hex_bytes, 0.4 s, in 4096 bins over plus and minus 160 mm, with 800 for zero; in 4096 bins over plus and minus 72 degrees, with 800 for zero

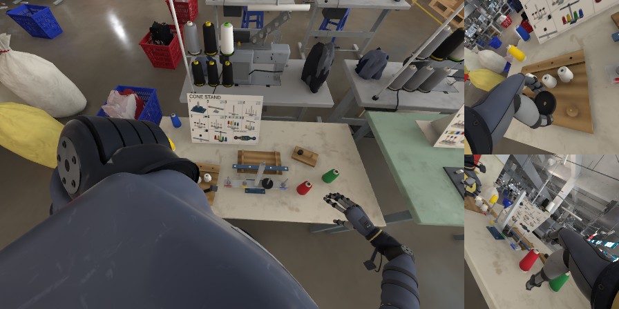R 419 721 145, -34 80 49, -42 -60 68, 96, tips 15 -12 123, 21 106 124, 4 106 125, -13 107 122, -28 104 102. L -185 814 261, 0 100 0, 39 0 -92, 54, tips 15 -10 124, 24 -78 125, 6 -79 125, -10 -40 60, -21 -39 55. Base. Head 44 60. Camera 889, 0 87 50, 100 0 0

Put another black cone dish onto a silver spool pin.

800800800800800800000800800800800800800800800800800800800800800800BC38CF5948027FF9319928008008008008008008008008007FC7FC7E17F97FF7F0800800800800800
